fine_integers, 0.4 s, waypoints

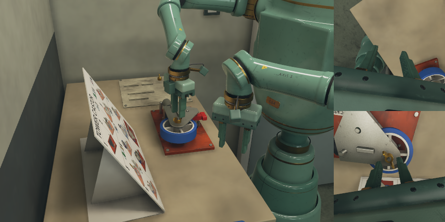R 453 -117 117, 0 0 -100, -6 100 0, 32. L 448 156 144, -1 0 -100, 54 -84 0, 49. Base. Camera 938 689 625, -42 -77 -47, -88 48 0
45339,-11698,11725,-898,31364,12,3179,44847,15578,14447,-30120,-8864,86,4919,0,0,0

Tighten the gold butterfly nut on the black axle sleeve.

45358,-11719,9643,-8627,30181,15,3178,44847,15573,14452,-30123,-8869,78,4919,3,-4,-1
